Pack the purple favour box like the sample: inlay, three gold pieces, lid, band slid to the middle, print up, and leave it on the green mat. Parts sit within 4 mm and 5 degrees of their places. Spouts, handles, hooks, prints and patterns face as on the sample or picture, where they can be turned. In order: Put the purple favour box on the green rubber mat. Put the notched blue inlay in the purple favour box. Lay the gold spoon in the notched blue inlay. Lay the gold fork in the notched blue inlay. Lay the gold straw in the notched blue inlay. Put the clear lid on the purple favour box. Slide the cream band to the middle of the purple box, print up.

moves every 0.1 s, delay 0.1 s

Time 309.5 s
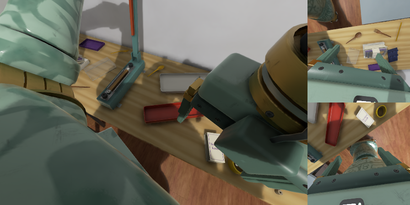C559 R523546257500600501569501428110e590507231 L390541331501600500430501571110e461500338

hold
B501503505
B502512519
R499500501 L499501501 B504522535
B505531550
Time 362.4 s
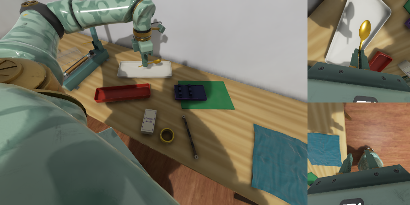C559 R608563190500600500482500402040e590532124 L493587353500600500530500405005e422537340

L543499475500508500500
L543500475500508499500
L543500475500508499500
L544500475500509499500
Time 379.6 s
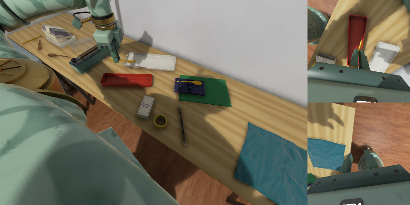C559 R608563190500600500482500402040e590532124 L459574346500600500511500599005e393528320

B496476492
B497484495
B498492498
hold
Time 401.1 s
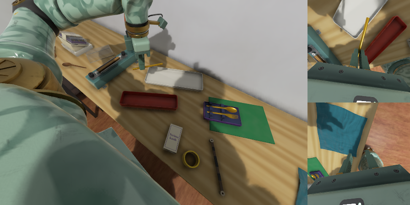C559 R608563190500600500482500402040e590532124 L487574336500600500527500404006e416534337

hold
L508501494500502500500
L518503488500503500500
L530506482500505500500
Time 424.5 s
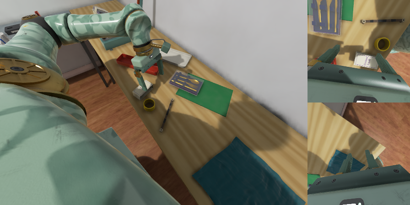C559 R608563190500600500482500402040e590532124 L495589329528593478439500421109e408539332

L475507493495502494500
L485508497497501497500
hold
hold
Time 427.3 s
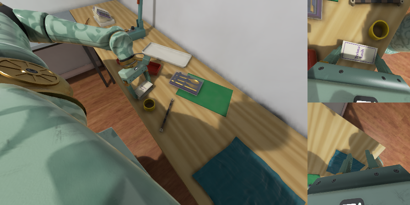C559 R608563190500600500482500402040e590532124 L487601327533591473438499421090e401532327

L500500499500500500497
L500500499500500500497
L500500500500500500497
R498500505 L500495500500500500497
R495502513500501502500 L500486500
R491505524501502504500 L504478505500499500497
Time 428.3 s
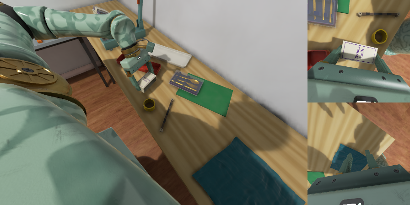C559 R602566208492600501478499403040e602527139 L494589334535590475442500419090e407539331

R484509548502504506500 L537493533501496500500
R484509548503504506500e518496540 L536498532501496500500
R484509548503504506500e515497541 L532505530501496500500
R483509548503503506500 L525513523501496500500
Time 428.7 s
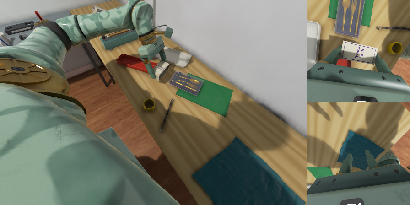C559 R595571229483598504472499404040e610525158 L510587348536590477447500415090e424549339

R484509548503503506500 L513520511
R484509548503504506500 L505522503
R484509548503504506500 L502520500
R484508548503504506500 L501514499
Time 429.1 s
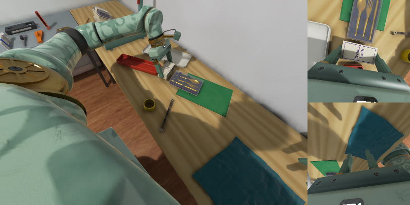C559 R588575251474596508467499406040e614528178 L515596353536591478449500414090e429553339

R484508549504504506500 L500506499
R484509549504504505500
R484509548503503505500
R485508549503503506500
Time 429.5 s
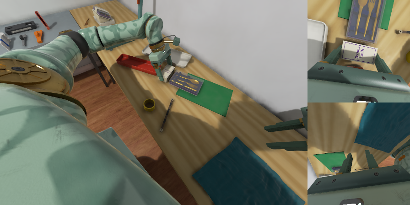C559 R580579272466593513462499407040e612533197 L515599353536591479449500414090e429554339

R485508549504504506500
R485508548504504505500
R484509549504504505500
R484509549504504505500
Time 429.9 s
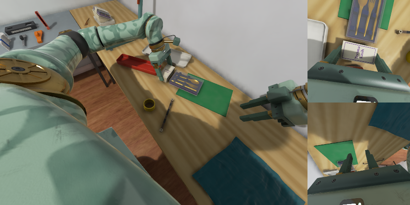C559 R573583294459589518458499409040e606539214 L515599353536591479449500414090e429554339

R485508549504504505500
R485508549504504505500
R486508547504504505500
R487510540504503504500
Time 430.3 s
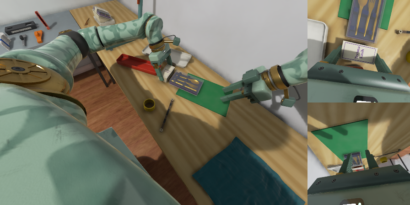C559 R566587315453585524453499412040e594543231 L515599353536591479449500414090e429554339

R489513529503502502500
R493515518502502501500 L500499499
R495517509
R497513503
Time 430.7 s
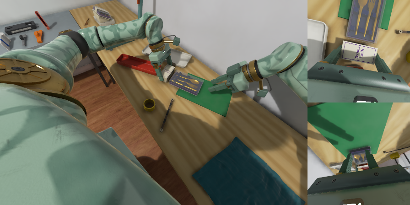C559 R562594326450582528451499413040e586547239 L516599353536591479449500414090e429554339

R499505501
hold
hold
hold
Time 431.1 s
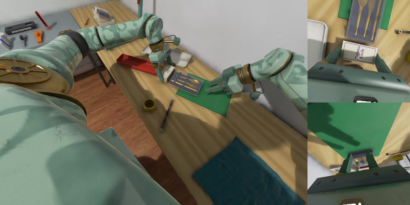C559 R561596327450582529450500413040e585547239 L516599353536591479449500414090e429554339

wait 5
R499499499
hold
R500499499
hold
hold
hold
R498501500 L502500499
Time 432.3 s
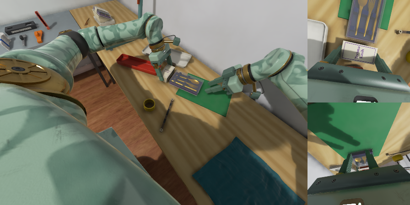C559 R561596327450582529450500413040e586547239 L516599353536591479449500414090e429554339

R497503501 L504501498
R497504501 L504502497
R497503501 L503502498
R496503501 L501503499
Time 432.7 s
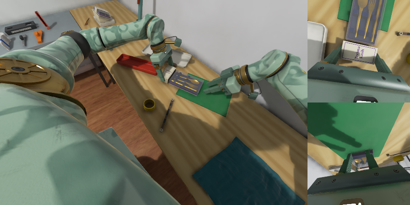C559 R560598328450582528450500413040e585548239 L517600352536591479449500414090e430555339

R497503501 L500505499
R497503501 L499505499
R500498499 L500499500
R502497499
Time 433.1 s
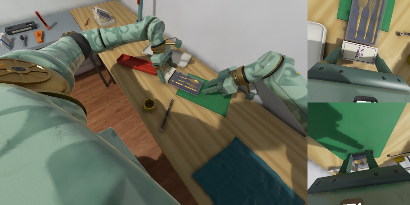C559 R559599328450582528450500413040e584549240 L517600352536591478449500414090e430555339

hold
L499499499500500500497
hold
L500499499500500500497
R499500500 L500499499500500500492
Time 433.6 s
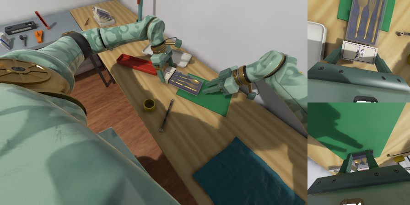C559 R560598328450582528450500413040e584549240 L517600352536591479449500414090e430555339

R498501501 L501498498
R497503501 L502498497
R497503501 L504499496
R497503501 L505499496
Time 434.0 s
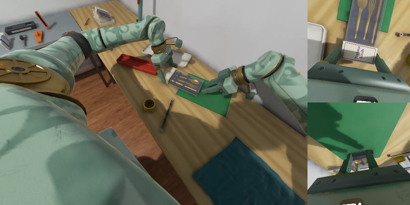C559 R559600328450582528450500413040e583549240 L518600351536591479449500414089e431555339

R497503501 L505499496
R497502501 L504499496
L504499496
L504499497
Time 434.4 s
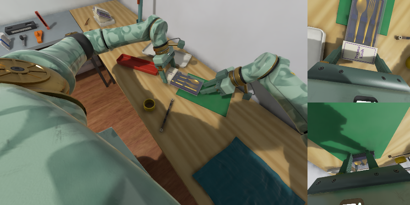C559 R558601329450582528450500413040e582550241 L520600350536591479449500414089e433556339

hold
hold
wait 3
L501498498
L504496497
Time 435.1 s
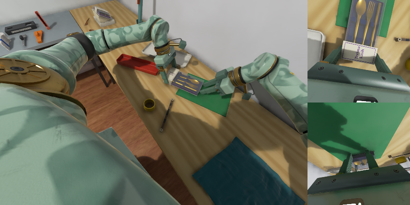C559 R558601329450582528450500413040e582550241 L521600349536591479449500414089e433556339

L508496495
L511497493
L514498491
L516499489
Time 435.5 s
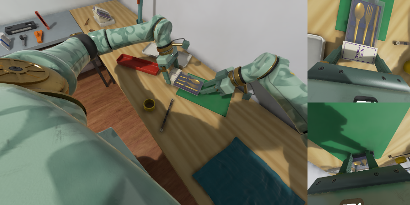C559 R558601329450582528450500413040e582550241 L525599347536591479449500414089e437557340

L516499489
L516499489
L516499489
L516499489
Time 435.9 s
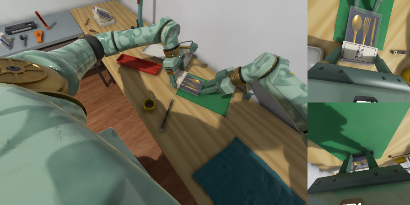C559 R558601329450582528450500413040e582550241 L532599343536591478449500414089e444559340

L515498490
L513498492
L508499495
hold
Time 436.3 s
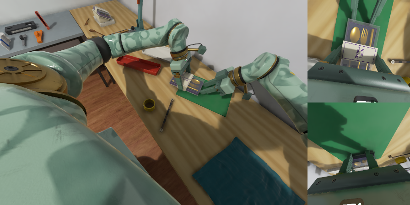C559 R558601329450582528450500413040e582550241 L539599339536591478449500414090e449560340

hold
hold
R500500499
hold
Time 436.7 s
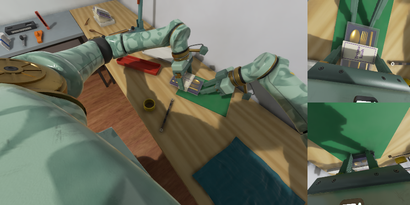C559 R558601329450582528450500413040e582550241 L539599339536591478449500414090e449560340

hold
hold
R505490497500500500530
R510481492 L501499499
R516474482 L507498495
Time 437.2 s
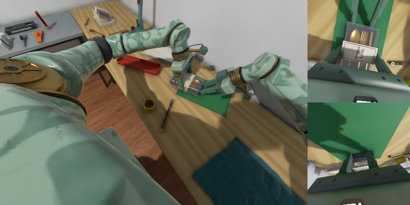C559 R559598328450582529450500413054e585548239 L539599339536591478449500414090e449560340

R522470473 L513498491
R525472464 L517498488
R524476459 L518498488
R523479458 L518498488
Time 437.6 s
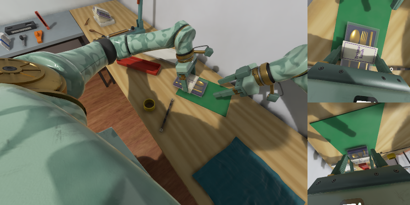C559 R569587315451582529450501413070e599543225 L545599335536591478449500414090e456561340

R521480461 L518498488
R516484470 L518498488
R511489479 L518498488
R505495490 L516499490
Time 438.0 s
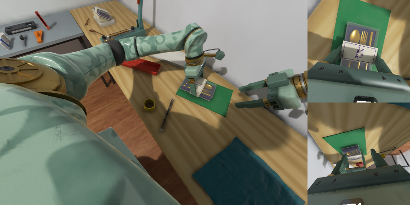C559 R578579301451582529450501413070e607540212 L554599330536591478449500414090e464561338

R501498497 L514499491
L508500495
R499499499 L502502498501500499519
hold
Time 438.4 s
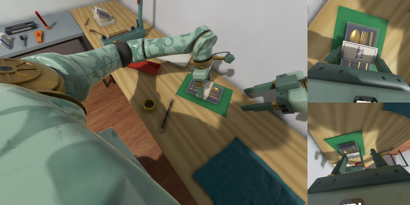C559 R579578299450582529450500413070e607540211 L559599327536591478449500414090e468562337

hold
hold
L499498499
L498491500
L497483501
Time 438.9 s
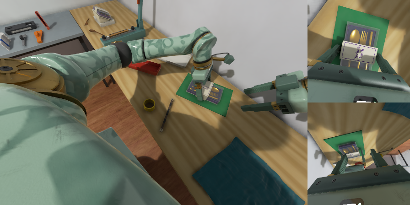C559 R578578299450582529450500413070e607540211 L559599327537590479449501414109e467561338

L495477503
L492473505
L487469508e493487506
L483468510
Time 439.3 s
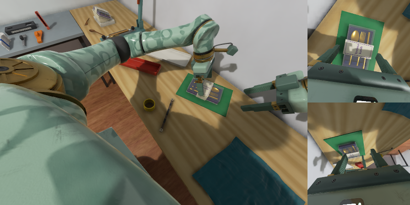C559 R578578299450582529450500413070e607540211 L556588329537590479449501414109e465556340

L481469511
L481471511
L485477509
L490485506
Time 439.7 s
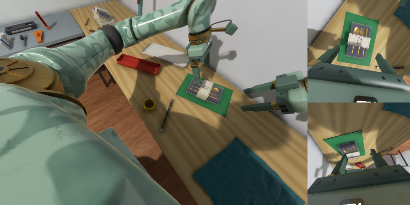C559 R579578299450582529450500413070e607540211 L548575334537590479449501414109e459549343

L495493503
hold
L500499499
hold
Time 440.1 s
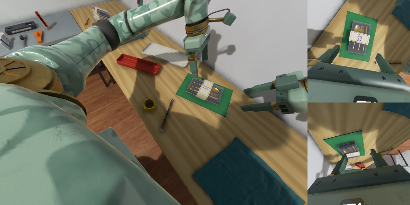C559 R578578299450582529450500413070e607540211 L546573335537590479449501414109e458548343

hold
hold
hold
hold
